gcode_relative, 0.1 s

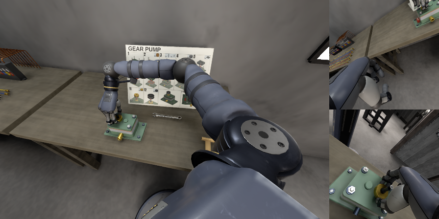R 526 -115 963, 0 0 -100, -60 80 0, 31, tips 15 24 124, 24 70 125, 6 69 125, -10 40 61, -21 39 56. L 401 400 1099, 0 0 -100, -86 51 0, 9, tips 18 -30 107, 18 -64 108, 6 -43 74, -10 -40 66, -22 -39 60. Base. Head -42 48. Camera 109 -52 1413, 50 -45 -74, -67 -74 0

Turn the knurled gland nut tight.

T1 G91 G1 X-0.3 Y0.0 Z-0.9 A0.0 B0.0 C-3.5 S16.0
T2 G91 G1 X0.0 Y0.0 Z0.0 A0.0 B0.0 C0.0 S9.0
